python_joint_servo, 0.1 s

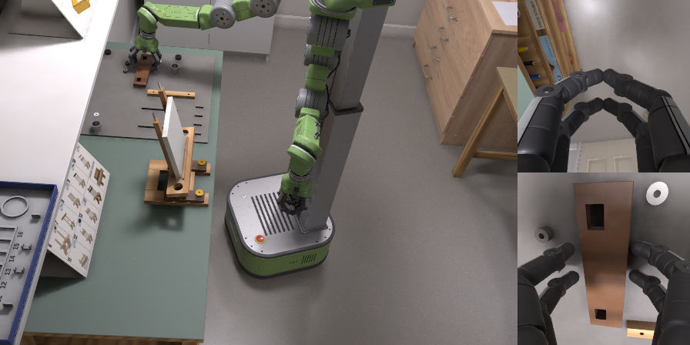R joints 31 13 33 34 156 87 -37, 527 -457 39, 13 -5 -99, -93 33 -14, 60, tips 18 -38 147, 18 38 146, -18 38 147, -18 -38 146. L joints 62 -29 66 77 117 151 27, 240 501 207, 0 0 -100, -88 47 0, 0, tips 19 6 146, 18 -7 146, -18 -7 146, -18 6 146. Torso joints 841. Base. Camera 787 1432 1579, -27 -60 -76, -95 30 10
right.servo_j([0.541, 0.234, 0.576, 0.599, 2.731, 1.512, -0.645])
right.gripper.move(0.060)
right.move_thumb(0.018, -0.038, 0.147)
right.move_index(0.018, 0.038, 0.146)
right.move_middle(-0.018, 0.038, 0.147)
right.move_ring(-0.018, -0.038, 0.146)
left.servo_j([1.088, -0.500, 1.147, 1.343, 2.041, 2.642, 0.465])
left.gripper.move(0.000)
left.move_thumb(0.019, 0.006, 0.146)
left.move_index(0.018, -0.007, 0.146)
left.move_middle(-0.018, -0.007, 0.146)
left.move_ring(-0.018, 0.006, 0.146)
torso.move(0.841)
base.move(0.000, 0.000, 0.000)

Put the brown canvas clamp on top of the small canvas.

right.servo_j([0.540, 0.247, 0.549, 0.591, 2.744, 1.479, -0.632])
left.move_thumb(0.019, 0.003, 0.144)
left.move_index(0.018, -0.004, 0.144)
left.move_middle(-0.018, -0.004, 0.144)
left.move_ring(-0.018, 0.003, 0.144)
